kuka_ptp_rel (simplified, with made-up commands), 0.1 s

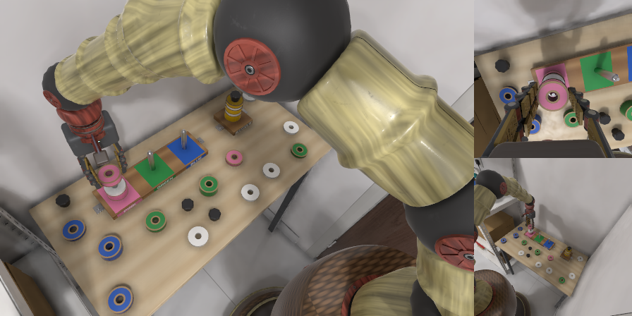R joints -39 34 26 72 0 48 27, 562 427 122, -1 0 -100, 19 -98 0, 53. Torso joints 255. Base. Camera 113 351 793, 48 -30 -82, -37 -92 12

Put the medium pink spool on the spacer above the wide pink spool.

PTP_REL {A1 0.05, A2 0.38, A3 0.27, A4 -0.06, A5 0.01, A6 -0.59, A7 -0.06}
GRIP(41.5)
